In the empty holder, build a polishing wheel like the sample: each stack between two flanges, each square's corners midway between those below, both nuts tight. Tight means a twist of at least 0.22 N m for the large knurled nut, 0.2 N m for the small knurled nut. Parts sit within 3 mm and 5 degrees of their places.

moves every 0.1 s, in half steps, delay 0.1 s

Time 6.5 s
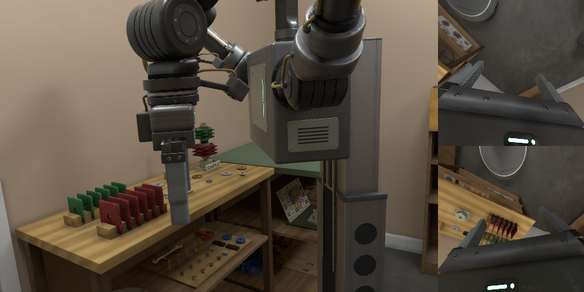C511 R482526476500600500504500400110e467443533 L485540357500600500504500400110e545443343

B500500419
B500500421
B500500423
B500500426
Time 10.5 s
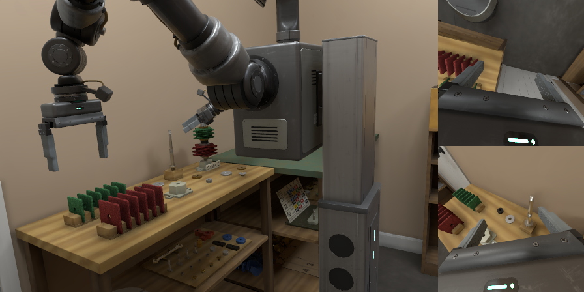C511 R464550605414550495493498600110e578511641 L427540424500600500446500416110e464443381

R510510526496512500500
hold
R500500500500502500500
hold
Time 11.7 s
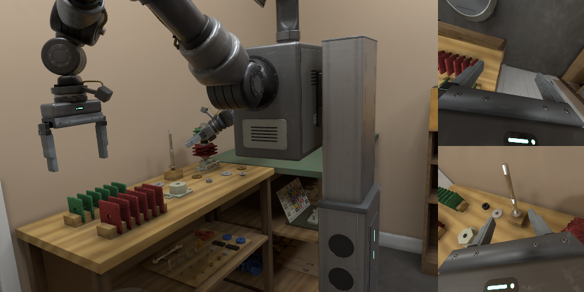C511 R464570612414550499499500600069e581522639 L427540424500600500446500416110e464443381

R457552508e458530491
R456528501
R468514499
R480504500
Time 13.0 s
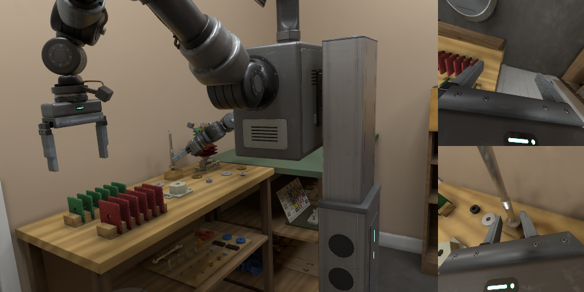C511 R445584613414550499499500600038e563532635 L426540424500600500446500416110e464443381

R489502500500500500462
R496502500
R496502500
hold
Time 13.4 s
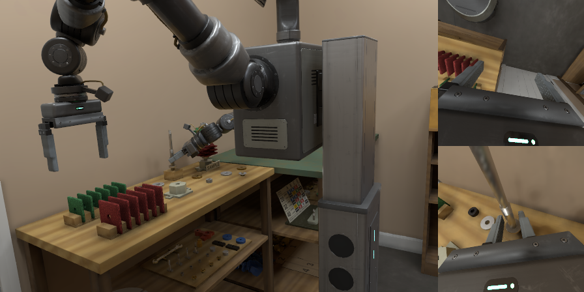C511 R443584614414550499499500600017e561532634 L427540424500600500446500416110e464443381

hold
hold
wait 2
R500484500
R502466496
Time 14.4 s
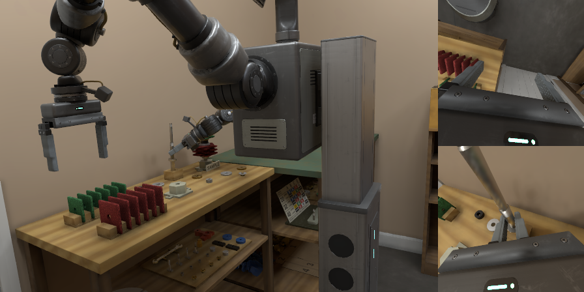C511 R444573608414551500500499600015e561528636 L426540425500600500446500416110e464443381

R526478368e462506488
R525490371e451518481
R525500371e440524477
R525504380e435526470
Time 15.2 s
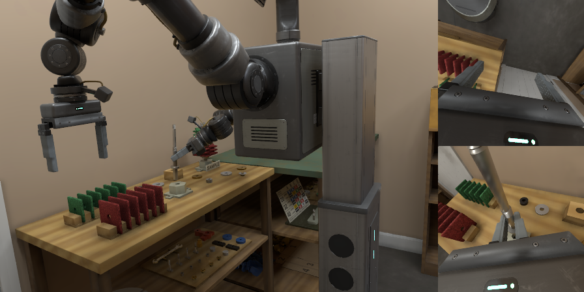C511 R454572561414551499499500600015e542534627 L426540424500600500446500416110e464443381

R502510496e508518497
R501506498e505512498
R501500498e504506500
Re502502501
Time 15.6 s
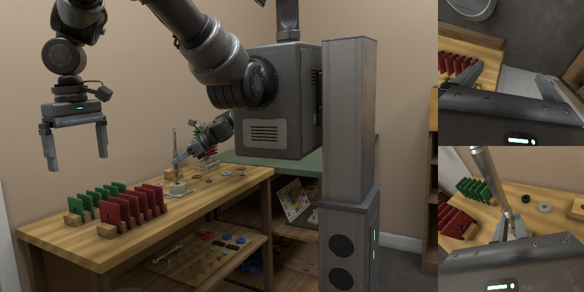C511 R454574560414551499499500600015e543539625 L426540424500600500446500416110e464443381

Re501500503
R502498501499500502500
hold
hold
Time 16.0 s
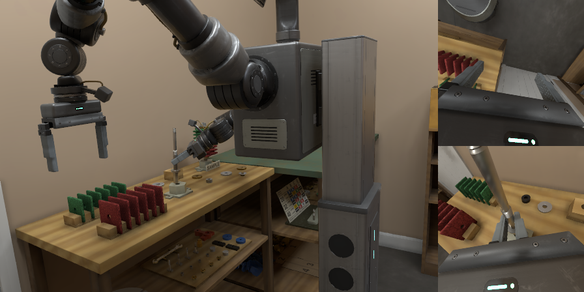C511 R454574560414550499499500600015e543539625 L426540424500600500446500416110e464443381

R501502498502500496500
R503506499502498494500
R502508501502500494500
R502508501502500496500
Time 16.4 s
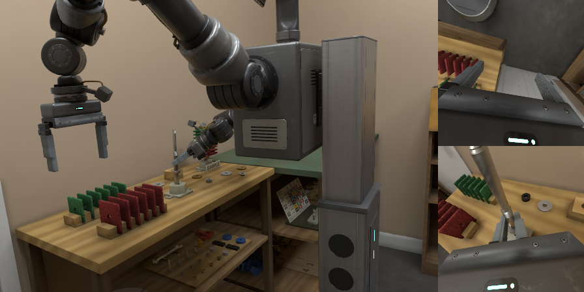C511 R454575560415552499499499600015e542538625 L426540424500600500446500416110e464443381

R500508500
R499510502500500500500e503504499
R499514502500502500500
R500516500500504500500
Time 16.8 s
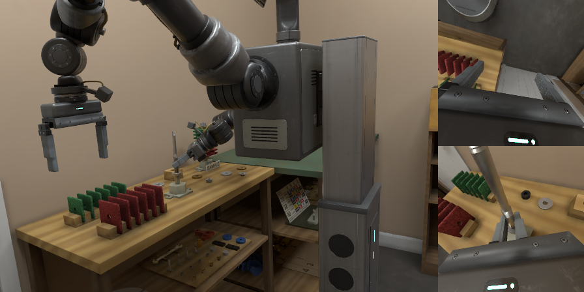C511 R455577560416554499499500600015e541537625 L427540424500600500446500416110e464443381

R502522501502506501500
R502524501499508502500
R502522501499508502500
R502516501500506500523
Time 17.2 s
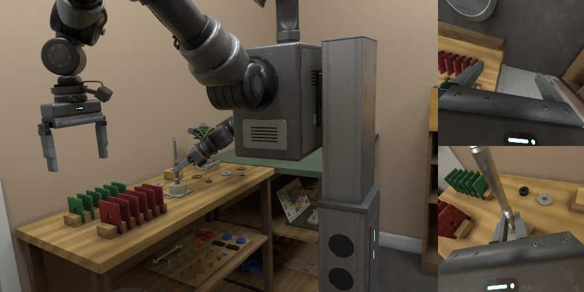C511 R455583560416554503504500600015e543543623 L426540424500600500446500416110e464443381

R502508501501504498500
R500510500
R497504501500502500500
hold
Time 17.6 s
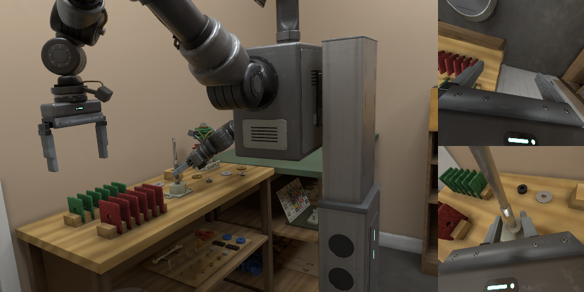C511 R454584560416554506506499600038e543546622 L426540424500600500446500416110e464443381

hold
hold
hold
hold
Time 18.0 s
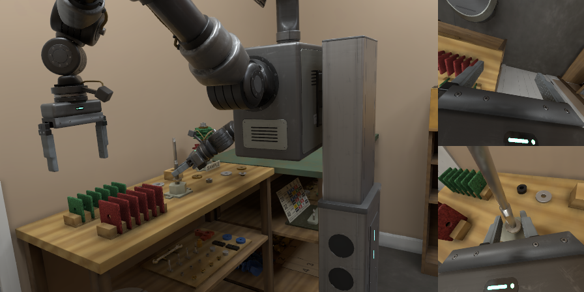C511 R454585560416554506507499600038e543546622 L427540424500600500446500416110e464443381

hold
R502498501500500500536
R506486501
R514474502
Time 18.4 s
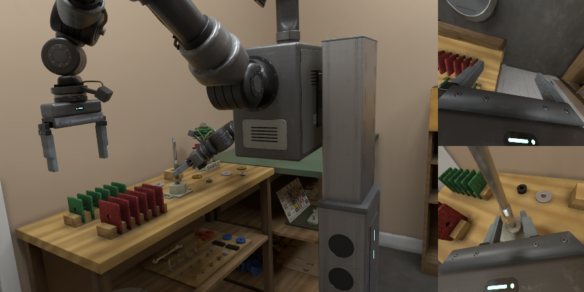C511 R455584560416554506507499600046e543546622 L427540424500600500446500416110e464443381

R528466510e492450518
R541464520499502497500
R550462535500504496500
R557466564498508495500e500392530
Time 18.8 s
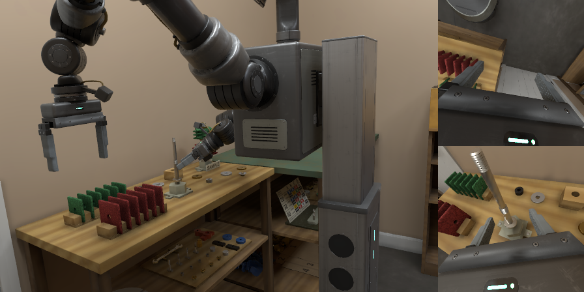C511 R463575564416555507508500600074e539530627 L427540424500600500446500416110e464443381

R551474589499510493500e556428542
R507492599499512491500e576488537
R453510593499510491500e552518516
R411524571497510492500e499522493
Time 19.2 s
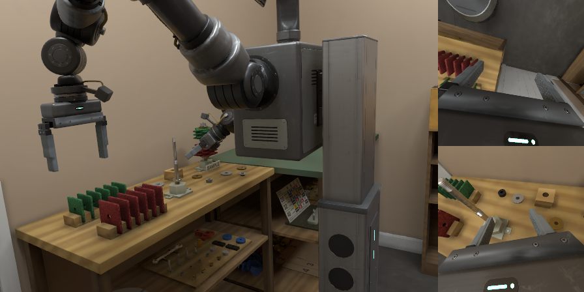C511 R467572581420558512515500599074e549522633 L427539424500600500446500416110e464443381

R390530542499508493500e453514478
R384536522501508494500e428516465
R388542513500508496500e423520456
R407550508499508497500
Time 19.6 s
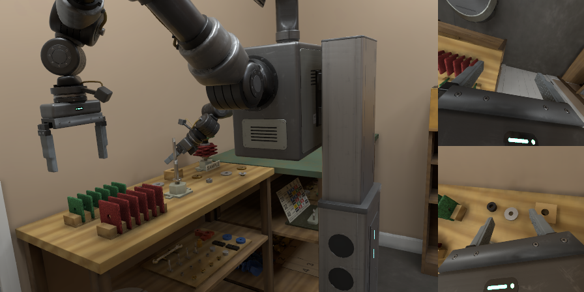C511 R443579590424563516521500598074e542526629 L426540424500600500446500416110e464443381

R429554504499506497500
R459548500
R484536497
R497524497
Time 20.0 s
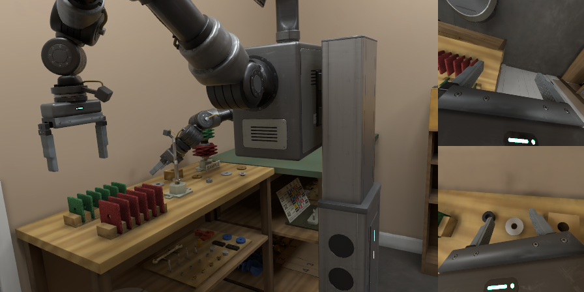C511 R430591591426565518524500597074e531533621 L426540424500600500446500416110e464443381

R500512500
R502508501
hold
hold
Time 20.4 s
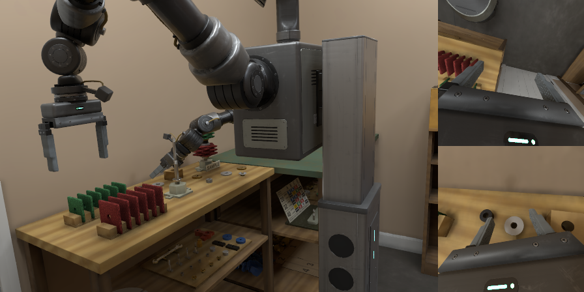C511 R430593591426564518524500597074e531534620 L427540424500600500446500416110e464443381

hold
R501522498
R501544498
R501544498
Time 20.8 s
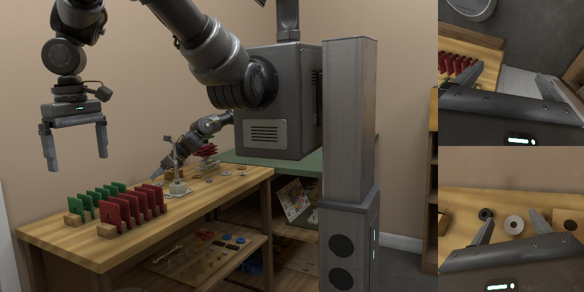C511 R431596590426564518524500597074e531535620 L427540424500600500446500416110e464443381

R500530500
R501520498
R501510498500500500472
R501506498
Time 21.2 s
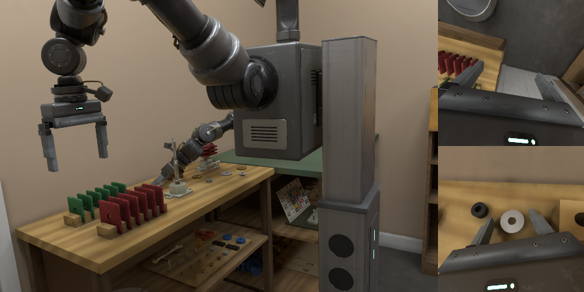C511 R430602590426564518524500597074e532538619 L426540424500600500446500416110e464443381

R500504500
hold
hold
hold
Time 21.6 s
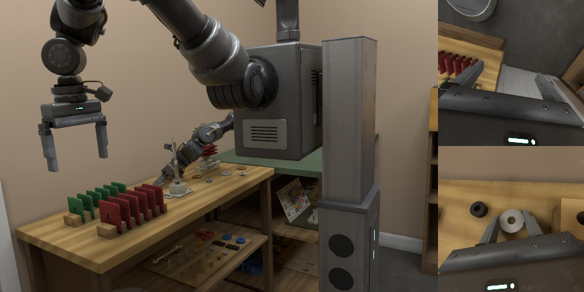C511 R430603590426564518524500597050e532539618 L427540424500600500446500416110e464443381

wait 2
R501484498
R503462499500498500500
R507430494499488497500
R513402486500476496500
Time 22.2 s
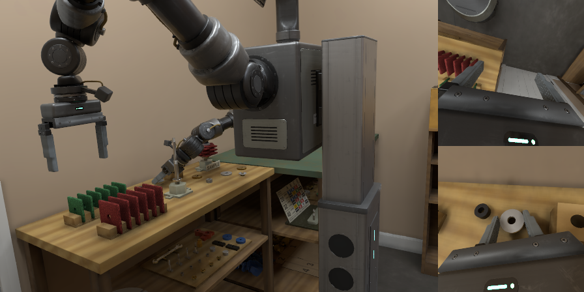C511 R431595589425565515520500598050e532535621 L426540424500600500446500416110e464443381

R523384477500468496500e515418537
R533380469500462496500e519408537
R541380461500460496500e523414532
R548380455499458497500e528422525
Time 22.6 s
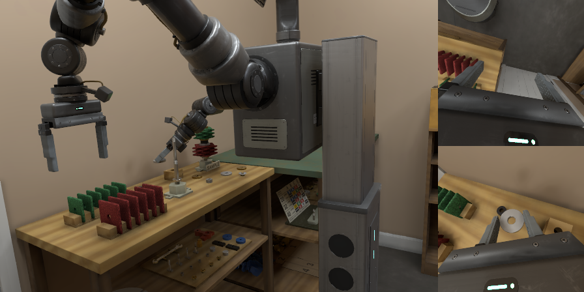C511 R438569583426567496494500600050e536517628 L426540424500600500446500416110e464443381

R553386449498458499500e533428525
R557388444497458501500e533428519
R563398434499456502500
R566416428498456504500
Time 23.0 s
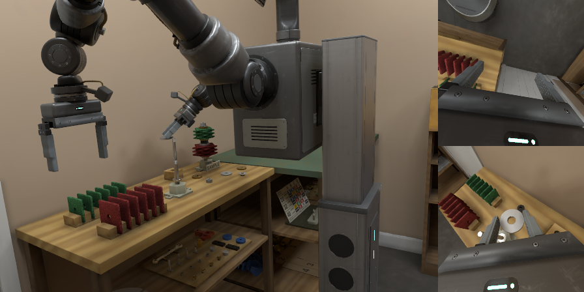C511 R448548573429566476468500595050e542505632 L427540424500600500446500416110e464443381

R546462439498468504500
R524506454499482502500
R506526472497492501500
R497522488
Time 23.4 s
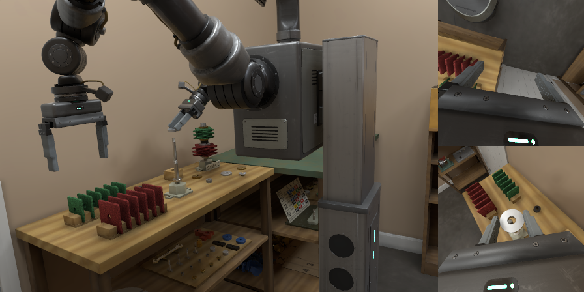C511 R457543561434565462450500586050e545501633 L427540424500600500446500416110e464443381

R498514495
R501506498
R501502498
hold
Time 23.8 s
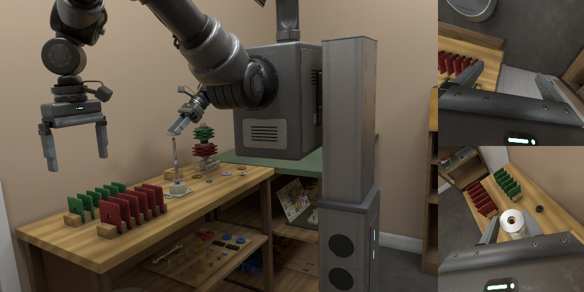C511 R456546560434564461449500586050e544504633 L427540424500600500446500416110e464443381

hold
hold
R497506497
R497510492
R496512494
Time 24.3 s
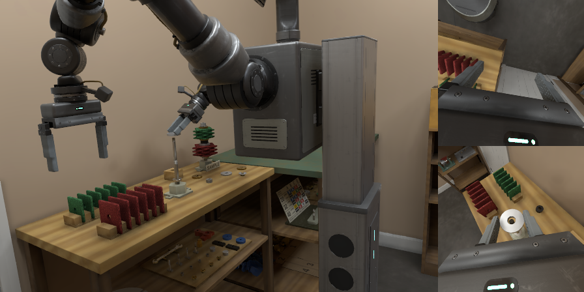C511 R456546560434564461449500586050e543504633 L427540424500600500446500416110e464443381

R499512497
R500512500
R502512501
R502516501
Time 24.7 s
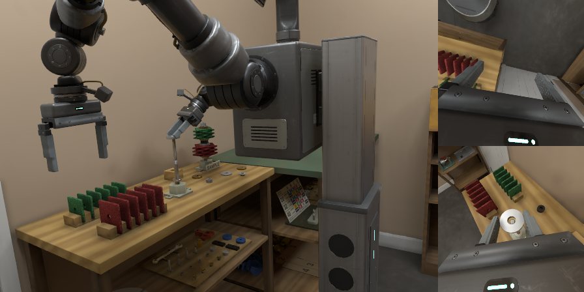C511 R455549559434564461449500586050e543507632 L426540424500600500446500416110e464443381

R502524501
R500536500
R500548500
R500558500
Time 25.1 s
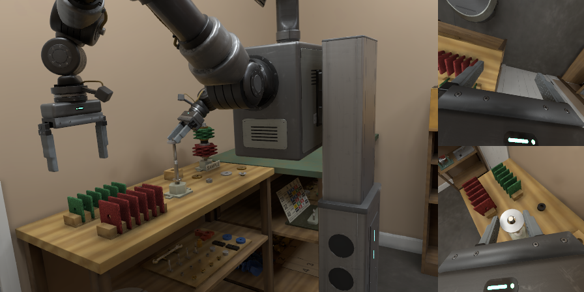C511 R455554559434564461449500586050e543511632 L427540424500600500446500416110e464443381

R500562500
R502552501
R502540501e505522498
R500532500
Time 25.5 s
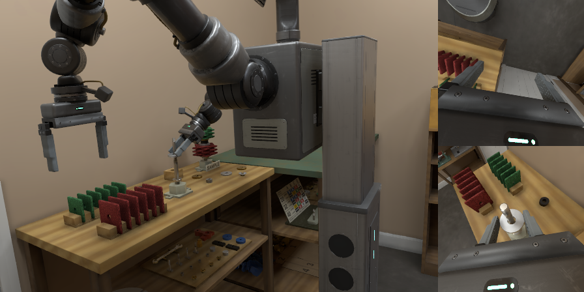C511 R455567559434564461449500586050e544520631 L426540424500600500446500416110e464443381

R500534500
R500548500
R500560500
R500558500
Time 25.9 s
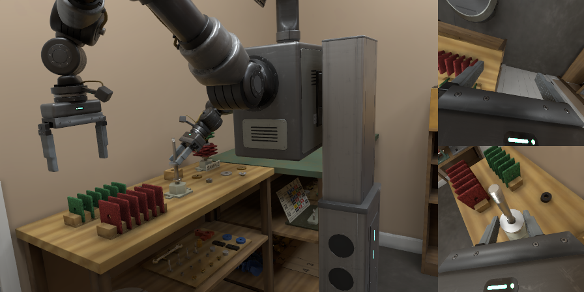C511 R455575559434564461449500586050e545526631 L427540424500600500446500416110e464443381

R502548501
R502534501
R500520500500500500524
R500512500
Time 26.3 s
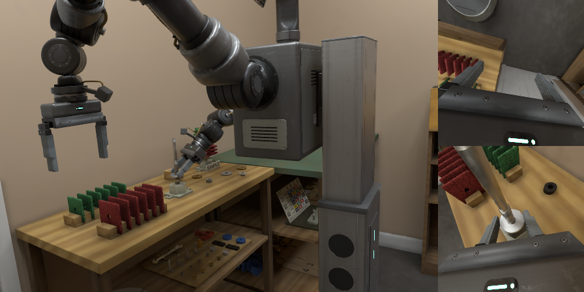C511 R455586559434564461449500586050e547534629 L427540424500600500446500416110e464443381

R500506500
hold
hold
hold
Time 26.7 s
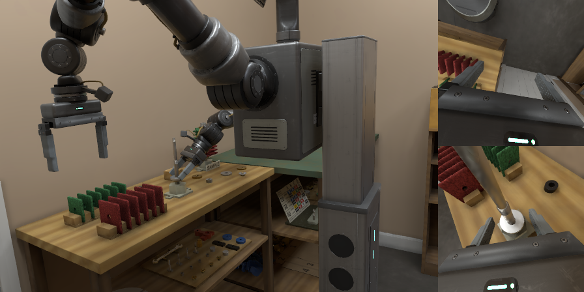C511 R455587559434564461449500586074e547535629 L426540424500600500446500416110e464443381

R500500500
hold
hold
R506486502
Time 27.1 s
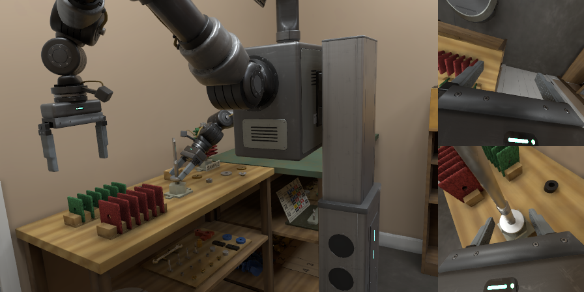C511 R455588559434564461449500586074e547535629 L427540424500600500446500416110e464443381

R513466506
R529438514
R549418523
R571414537
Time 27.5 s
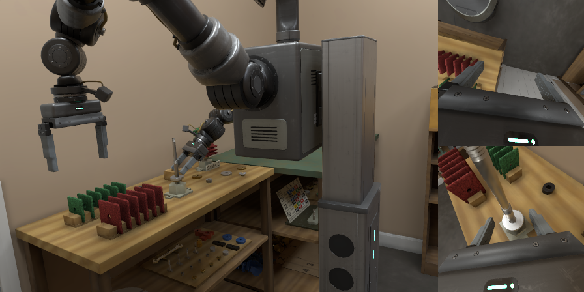C511 R460578561434564461449500586074e552526633 L426540424500600500446500416110e464443381

R589426545e591434537
R594442545
R586456539
R562470529
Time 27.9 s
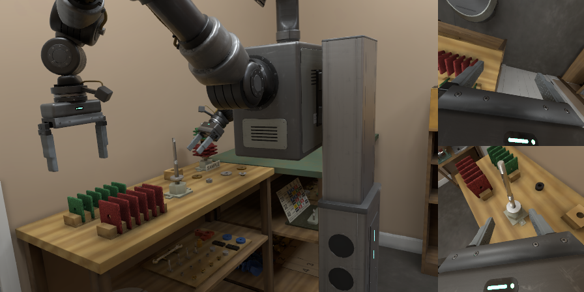C511 R476564569434564461450500586074e568517639 L427540424500600500446500416110e464443381

R536482518
R516492509
hold
hold
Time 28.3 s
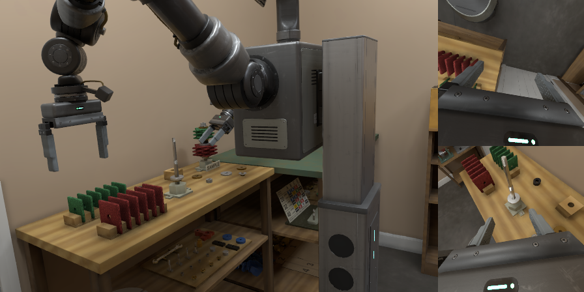C511 R485560574434564461449500586074e579513640 L427540424500600500446500416110e464443381

hold
hold
L501500498
L500502496503500499500
L499502493504500500500
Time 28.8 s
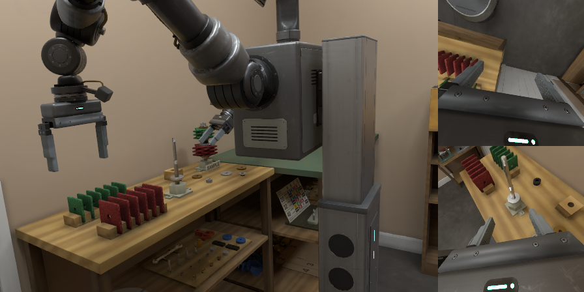C511 R485560574434564461449500586074e579513640 L427540424500600501446501416110e464443380

L498504488506502501500
L498506484511504500500
L499510482513504499500
L499514482513504499500
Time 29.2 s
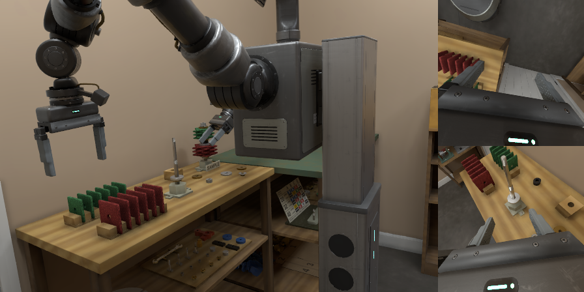C511 R485560574434564461449500586074e579513640 L426541421500600507444506417110e466447376

L500518485516506498500
L500522489520508500500
L501528494522512501500e514564452
L501532498524516500500e510572452
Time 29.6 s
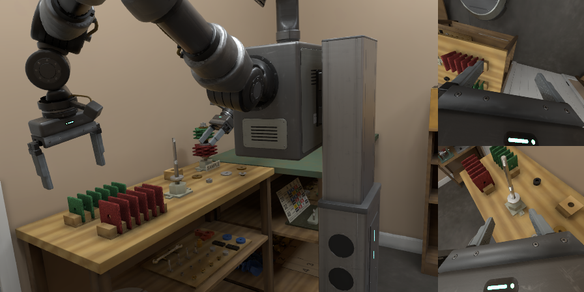C511 R485560574434564461449500586074e579513640 L426546418502597522439519423110e471459363

L499538506524518500500e503576458
L499542517526520500500e495582465
L501542529525524502500e490586472
L499542539527528503500e482586481
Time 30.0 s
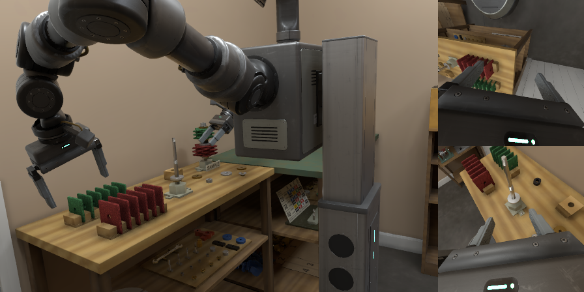C511 R485560574434564461449500586074e579513640 L426555422507591540428532439110e470477356

L498542549526532505500e474582489
L497538558525534507500e465584500
L498534566525536508500e460574513
L498528571524538510500e455566520
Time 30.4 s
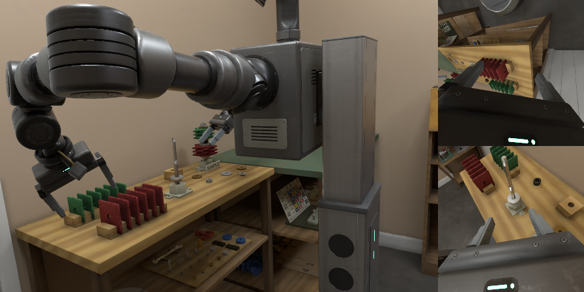C511 R485560574434564461449500586074e579513640 L426562432514583554415538463110e465491355

L497524573521540511500e450558531
L495514576520542515500
L497514573517540516500
L496506570514540517500e447528542
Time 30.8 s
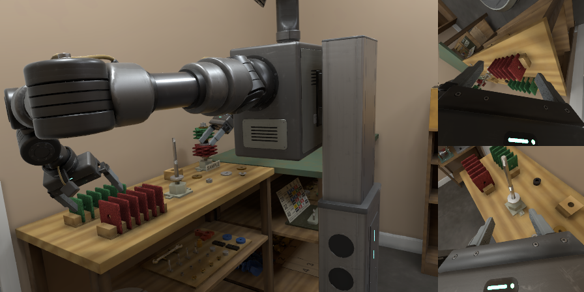C511 R485560574434564461449500586074e579513640 L425567450525576561405531501110e451506363

L494500565512540518500e447508547
L494496559512538518500e450496546
L495494552510534517500e456492542
L495494546505532518500e461488544
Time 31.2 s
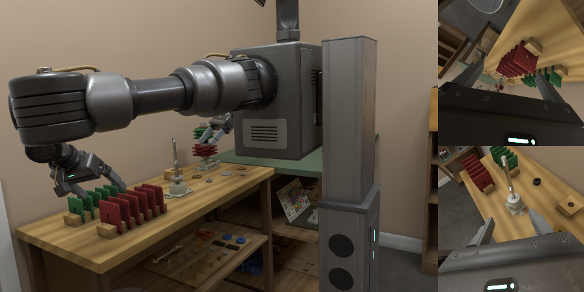C511 R485560574434564461449500586074e579513640 L424567463533574559406517530110e441506373

L492492538504530517500e464484543
L492490529503526514500e473482538
L492490525503522514500e477480529
L494492519501518513500e483482525
